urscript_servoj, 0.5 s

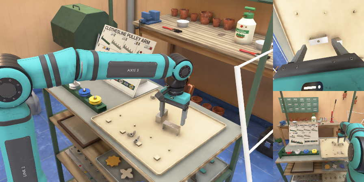R joints 12 -4 104 0 79 -28, 607 -114 73, 0 0 -100, -27 96 0, 85. Camera -21 -685 667, 53 69 -49, 80 -61 2
servoj([0.2075, -0.0621, 1.8193, 0.0027, 1.3839, -0.4846])
rq_move(59)

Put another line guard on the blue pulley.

servoj([0.2082, -0.0578, 1.8510, 0.0027, 1.3488, -0.4766])
